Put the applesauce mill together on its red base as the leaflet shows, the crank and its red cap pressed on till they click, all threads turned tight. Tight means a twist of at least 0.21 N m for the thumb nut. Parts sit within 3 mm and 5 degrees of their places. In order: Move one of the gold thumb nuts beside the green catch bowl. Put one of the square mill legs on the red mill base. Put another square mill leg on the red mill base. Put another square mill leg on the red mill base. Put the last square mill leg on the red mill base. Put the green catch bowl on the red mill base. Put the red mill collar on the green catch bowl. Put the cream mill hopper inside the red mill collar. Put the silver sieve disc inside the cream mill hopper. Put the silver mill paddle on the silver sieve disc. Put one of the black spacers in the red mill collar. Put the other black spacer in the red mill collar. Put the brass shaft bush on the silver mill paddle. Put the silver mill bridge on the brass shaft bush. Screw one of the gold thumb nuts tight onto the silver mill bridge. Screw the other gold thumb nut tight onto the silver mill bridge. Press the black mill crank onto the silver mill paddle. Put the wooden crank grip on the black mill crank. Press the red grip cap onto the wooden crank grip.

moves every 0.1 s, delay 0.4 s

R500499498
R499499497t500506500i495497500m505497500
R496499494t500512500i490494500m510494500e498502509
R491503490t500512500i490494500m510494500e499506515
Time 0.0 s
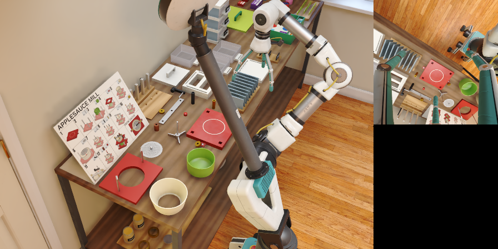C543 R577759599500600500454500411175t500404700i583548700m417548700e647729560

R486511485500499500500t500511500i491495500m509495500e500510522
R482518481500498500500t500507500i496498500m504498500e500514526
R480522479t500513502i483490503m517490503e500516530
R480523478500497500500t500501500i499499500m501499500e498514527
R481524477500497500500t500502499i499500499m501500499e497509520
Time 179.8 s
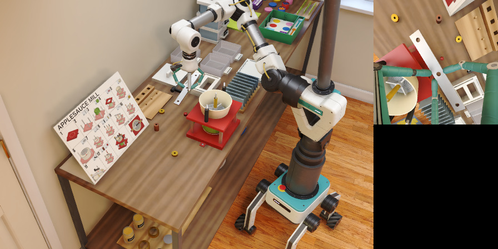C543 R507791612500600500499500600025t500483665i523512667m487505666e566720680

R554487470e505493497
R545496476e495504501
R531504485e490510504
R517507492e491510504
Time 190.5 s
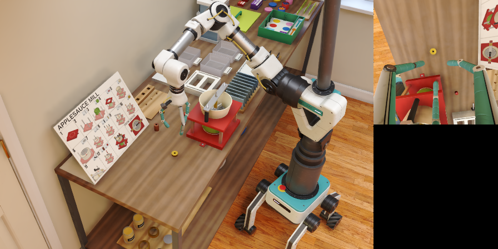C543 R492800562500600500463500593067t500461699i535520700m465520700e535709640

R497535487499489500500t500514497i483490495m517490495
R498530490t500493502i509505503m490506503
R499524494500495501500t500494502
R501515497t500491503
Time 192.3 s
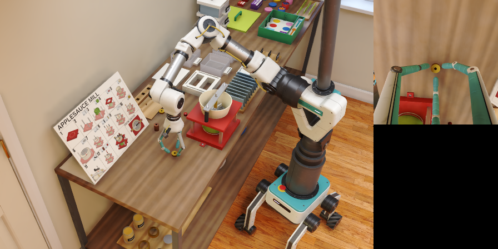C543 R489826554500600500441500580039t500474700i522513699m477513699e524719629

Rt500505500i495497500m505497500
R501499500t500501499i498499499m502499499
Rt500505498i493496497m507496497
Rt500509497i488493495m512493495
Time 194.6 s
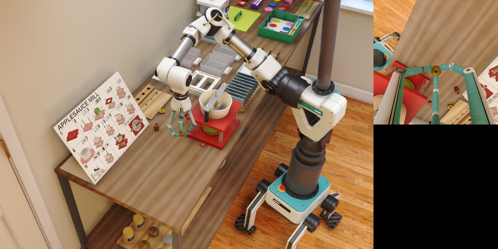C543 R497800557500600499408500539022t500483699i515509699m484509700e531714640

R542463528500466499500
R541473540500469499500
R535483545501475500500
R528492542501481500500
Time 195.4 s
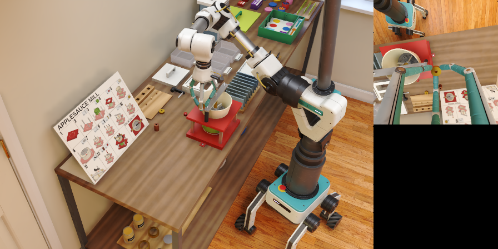C543 R519771568500600500409500459022t500483699i515509699m484509700e538716653

hold
R502499500
hold
hold
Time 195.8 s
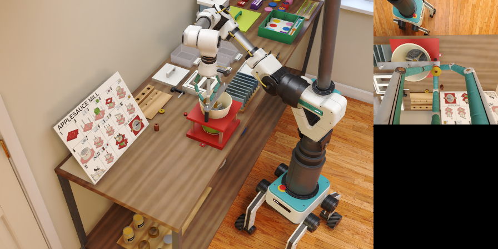C543 R524772575500600500414500449022t500483699i515509699m484509700e539722660

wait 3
R504502499501500501500
R506505499501500503500
R506508499
R504508499
R502510500
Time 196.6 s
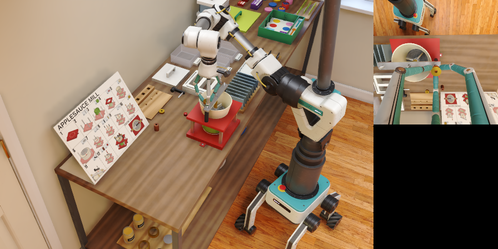C543 R524773576500600501414501449022t500483699i515509699m484509700e539722660

R501511500
R502508500
hold
hold
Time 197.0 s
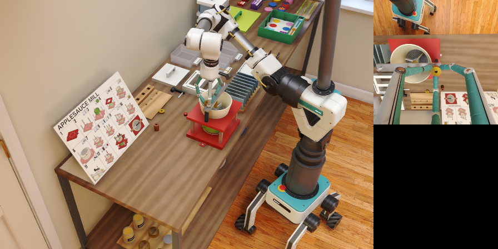C543 R525775575498600502414499449022t500483699i515509699m484509700e539722660

hold
R501500500500524500500
R501500500499548500500
R501500500499567501500
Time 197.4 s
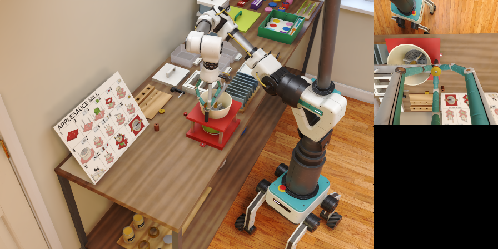C543 R525778575498600502414499449022t500484699i515509699m484510700e538724661

R501500500498575501500
R501500500498578501500
R501500500498579500500t500509497i485495495m515489493e519481503
R501500500498580500500
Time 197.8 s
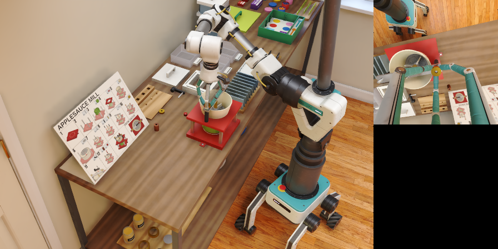C543 R525778575498600502403499476022t500484699i515509699m484510700e539722661

R501500500499580500500
R501500500499580500500m514490494
R501499501499579500500
R501499501499579500500
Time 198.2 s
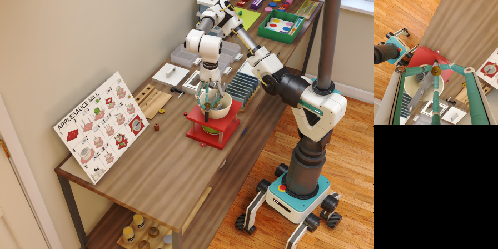C543 R525778575499600501417499556022t500484699i516509699m485510699e544717661

R502499501500580500500e521479494
R502499500500580500500e512488496
R502500500500579500500e503497499
R501500500500579500500i484496495m514489495e498502500
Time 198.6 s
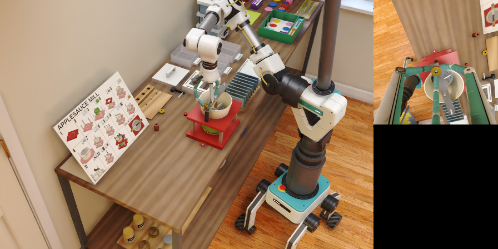C543 R524778575500600500489500599022t500484699i516509699m485510699e552708660

R502499500500579500500t500508498i485497496m512490496e497503501
R502499500500579500500t500509498i484496496m514490495e497503500
R502499500500579500500t500509497e498502500
R502499500500579500500m515490494e498501500
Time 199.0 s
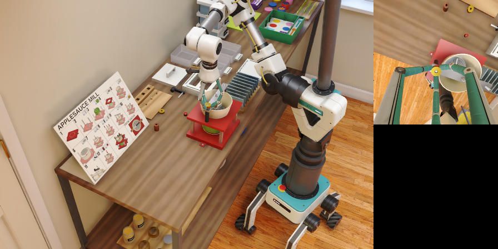C543 R524778575500600500568500573022t500483699i516509699m485510699e558702659

R501499500500579500500i485496495e498501499
R501499499500579500500e497502499
R501499499500579500500e496503500
R502499499500580500500e496503500
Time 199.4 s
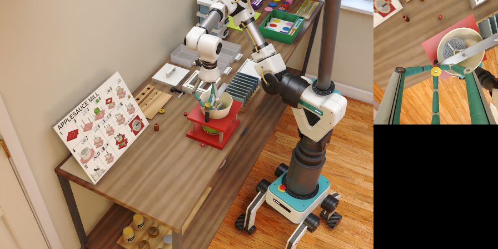C543 R525778575500600500600500495022t500483699i515509699m484509699e558702659

R502499500500576500500e502498499
R502499500500556500500
hold
hold
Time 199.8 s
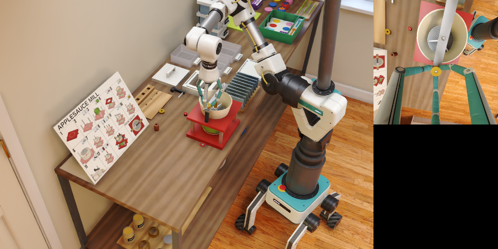C543 R524778575500600500562500421022t500483699i515509699m484509699e558702659

hold
hold
hold
R501499499500499500500t500507498i489496497m512494496
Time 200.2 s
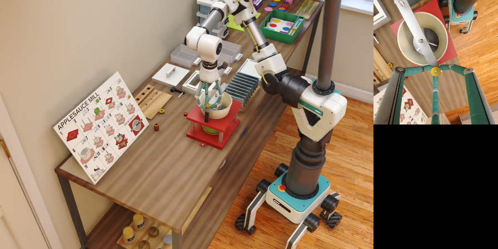C543 R525778575500600500509500400022t500483699i515509699m484509699e559701658

R501499500500493500500t500502499i496499499m504498499
R501499500500474500500t500499500i501500500m499500500
R502499500500452500500t500499500i501501500m499501500
R502499500500435500500t500499500i502501500m499502500
R501499499500427500500t500498500i502501500m499502500
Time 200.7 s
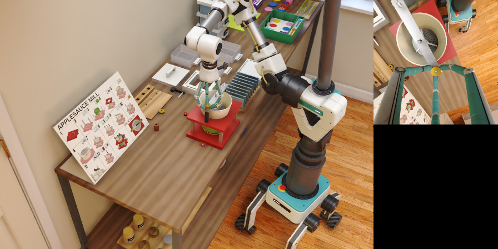C543 R525778575500600500507500400022t500483699i515509699m484509699e560701658

R501499500500424500500e468535507
R502499500500423500500
R502499500500422500500
R502499500500422500500
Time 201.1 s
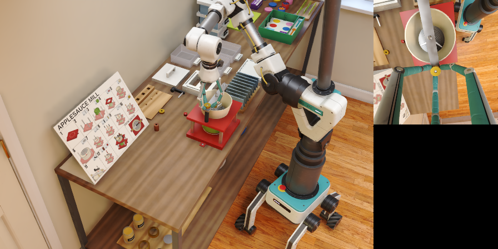C543 R525778575500600500546500411027t500480699i516510699m481510699e554706660

R502498500500422500500i502501500
R501498500500423500500
R501498500499423500500
R501499500499423500500t500499500e483524500
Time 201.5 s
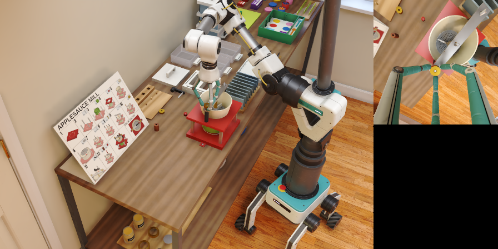C543 R525778575500600500597500475030t500479699i518511700m481511699e545715662

R502499500499422500500
R502499500500422501500
R502499500500422501500
R502498500500422500500m500501500
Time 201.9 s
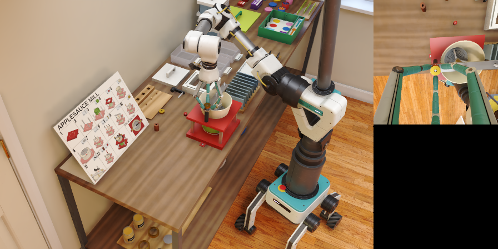C543 R525778575500600500583500556031t500478699i520512700m481511699e540722661

R501498500500422500500
R501499500500423500500e490517499
R501499500499423500500
R502499500500422500500
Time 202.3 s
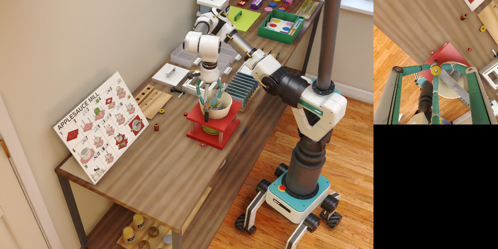C543 R525778575500600500513500599032t500477699i520512700m481511699e536727661

R502498500500422500500
R502498500500422500500
R501499499500422500500
R501499500500422500500t500502501i498498500m502498500
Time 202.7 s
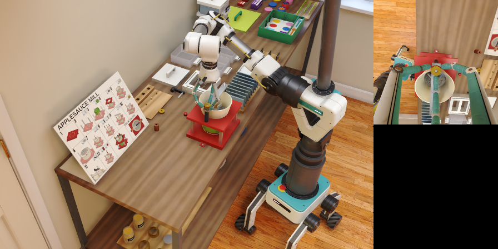C543 R524778575500600500434500575032t500477699i520512700m481512700e533731660

R501499500500422500500t500504501i496497500m504497500
R502498500500426500500t500505500i496497500m504497500e493511498
R502499499500446500500t500506500i496497500m501500500
R502499499500473500500t500506500i500499500
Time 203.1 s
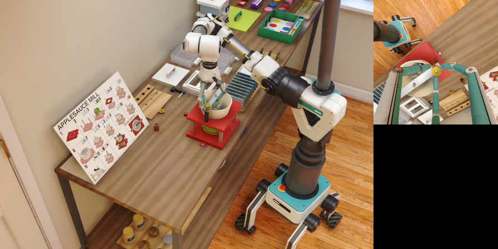C543 R525778575500600500400500500032t500477699i520512700m481512700e532733660

R502499500500512500500t500504499i496498499m507497498
R501499500500544500500t500507496i491496496m514493495
R501499500500566500500t500507497i488494496m515491495
R501499500500576500500t500507498i489497497m511492496
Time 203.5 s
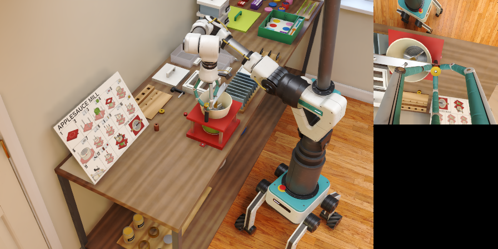C543 R524778575500600500429500429025t500482700i516509700m482509700e530735659

R502498500500580500500i489499497
R502498500500582500500e504497503
R502498500500582500500m510491496
R501498500501582500500
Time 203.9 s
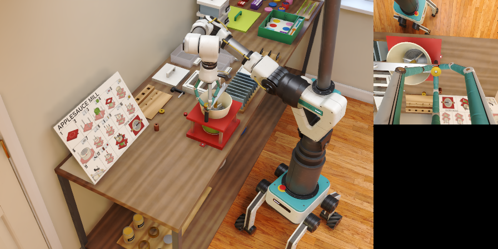C543 R525778575500600500412500452022t500484699i516507699m484510699e530735659

R502498500501582500500
R502498500500583500500e506494503
R502498500500583501500t500506498i488499497
R502499500500582501500
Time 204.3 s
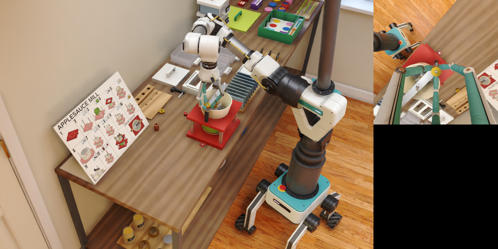C543 R525778575500600500407500537022t500484699i516508699m484510699e532732660

R502499500501582500500
R502499500500582500500e508492503
R502499500500582500500
R502498500500582500500
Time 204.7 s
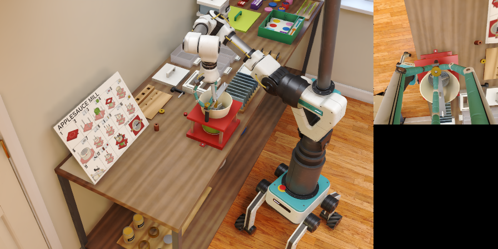C543 R524778575500600500471500596022t500484699i515508699m483510699e534729661

R502498500501583500500
R502498499501583500500i489500497m511492496
R502499499500582500500e516481501
R501499499500582501500
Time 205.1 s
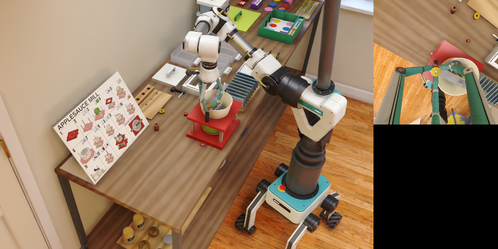C543 R524778575500600500557500582022t500484699i515508699m483509699e538725661

R501498500500582500500
R501498500500582500500e523475498
R502498500500582500500
R501498500500582500500
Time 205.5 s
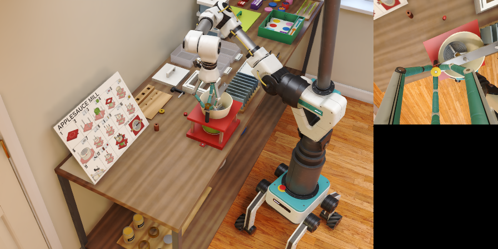C543 R525778575500600500600500507022t500484699i515508699m483509699e543718661

R502499500500583500500e531468490
R501499500500579500500
R501498500500558500500m513492496
R501498500
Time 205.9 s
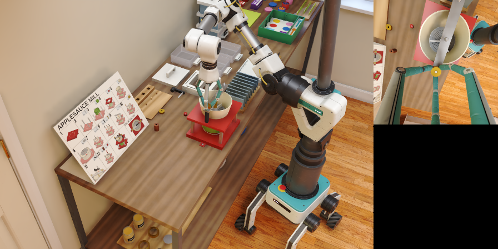C543 R525778575500600500568500427022t500484699i515509699m483509699e550710661

R501498500500514500500
hold
hold
hold
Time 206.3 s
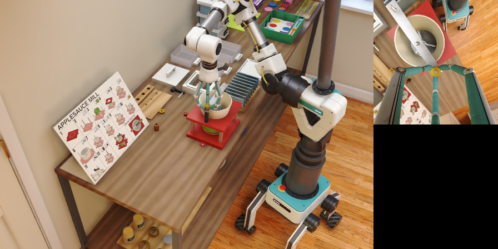C543 R525778575500600500498500400022t500484699i514509699m482509699e561699657

R502498499500498500500t500504499i493499498m510494497
R502498499500493500500t500501499i497500499m504498499
R502498499500472500500t500499500i501500500m499500500
R501499500500450501500t500499500i501501500m499501500e472528511
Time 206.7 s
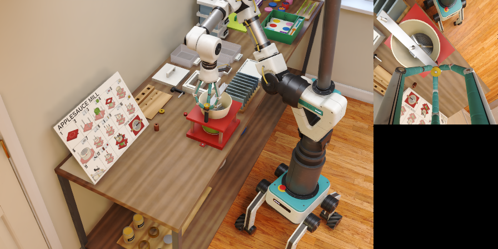C543 R525778575501600500479500402022t500484699i514509699m482509700e562698657

R501499500500432500500t500499500i502501500m499502500
R501499500500424500500t500498500i503502500m499502500
R501499500500421500500t500498500m498502500
R502499500500420500500t500499500i502501500m500501500
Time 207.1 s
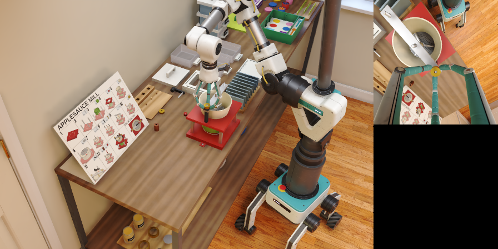C543 R525778575500600500494500400025t500482699i515509699m480509700e561699657

R502499500500419500500
R502499500500419500500
R501498500499419500500m500499500
R501498500499419500500
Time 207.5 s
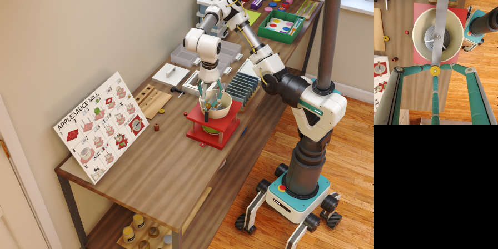C543 R525778575500600500560500420031t500479699i518511699m479511700e551709660

R502499500500419500500e480526500
R502499500500419501500t500499500i501500500
R502499500500419500500m501501500
R502499500500419500500
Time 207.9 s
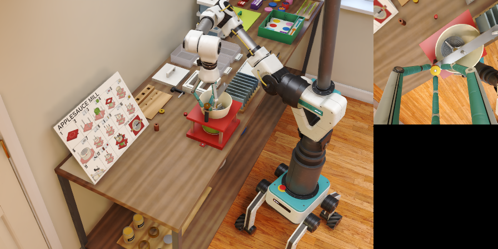C543 R525778575500600500600500507032t500478700i519511699m479511700e543718661

R501499500500419500500
R501499500499419500500
R501498500499419500500
R501498500500419500500e489517499
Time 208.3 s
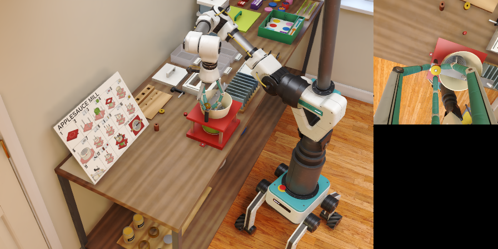C543 R525778575500600500557500582033t500478700i519511699m479511700e538724661

R502498500500419500500
R502499499500419500500
R502499500500419500500
R502499500500419500500
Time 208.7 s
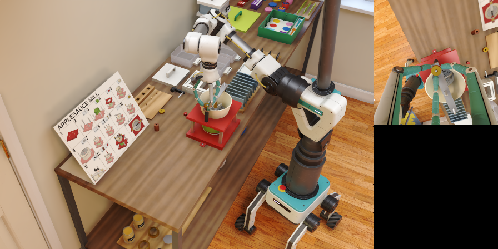C543 R524778575500600500473500596033t500478700i519511699m480512700e535729661

R501499500500419500500
R501499500500419500500t500503500i498499500m504498499
R501499500500419500500t500505500i496498500m505497499e493513499
R502498500500423500500t500505500i496498500m505497500
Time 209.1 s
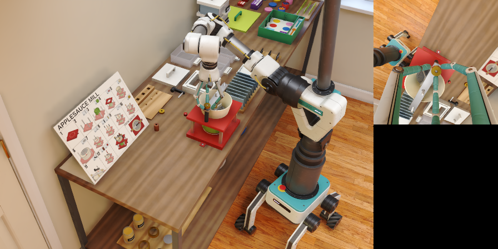C543 R525778575500600500408500540033t500478700i519511699m480512700e532732660

R502499500500443500500t500505500i496498500m500499500
R502498500500471500500t500501500i496497500m500501500
R502499500500511500500t500502499i500499500m503500499
R501499499500544500500t500505498i495497498m510496497
